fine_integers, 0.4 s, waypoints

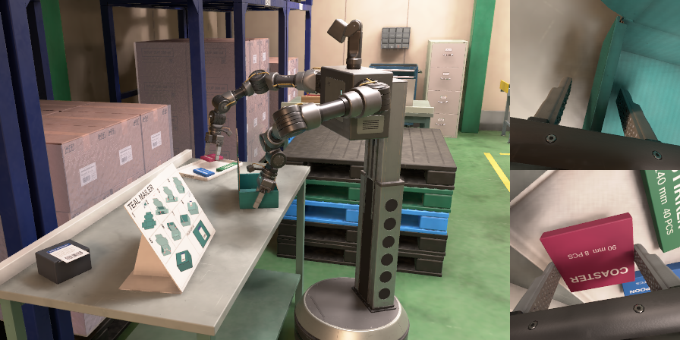R 603 -529 910, 19 9 -98, -44 90 0, 89. L 512 118 878, 40 -6 -91, -14 -99 0, 56. Base. Camera 915 1908 1589, -21 -93 -30, -97 22 -1
60339,-52897,90961,-6593,28580,683,8920,51185,11760,87779,30358,-2155,6472,5645,0,0,0

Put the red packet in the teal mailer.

60316,-52867,91364,-6708,28598,625,8741,51181,11812,87735,30430,-2139,6648,5645,9,0,-10
